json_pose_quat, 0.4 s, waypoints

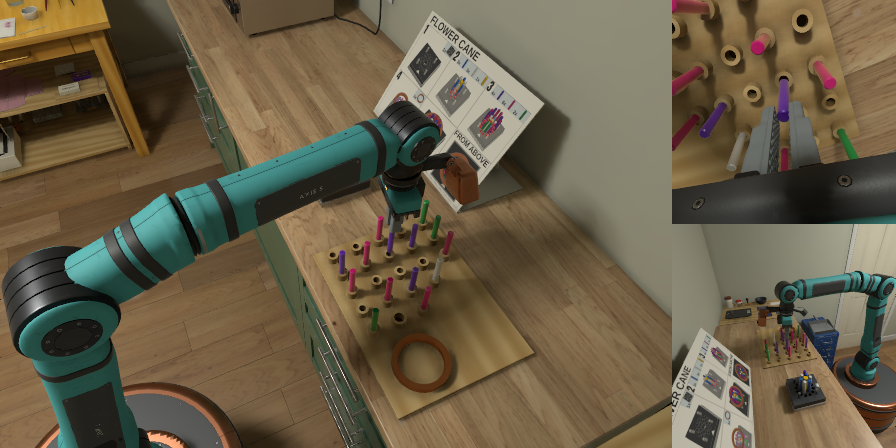R 701 204 128, 0 0 -100, 0 100 0, 11. Camera 444 -363 861, 15 62 -77, 97 -24 0
{"arm": {"position": [0.701, 0.204, 0.128], "rotation": [0.001, 0.000, -1.000, -0.001], "gripper": 0.011}}

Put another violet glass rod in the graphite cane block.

{"arm": {"position": [0.697, 0.242, 0.205], "rotation": [0.000, 0.000, -1.000, 0.000], "gripper": 0.000}}
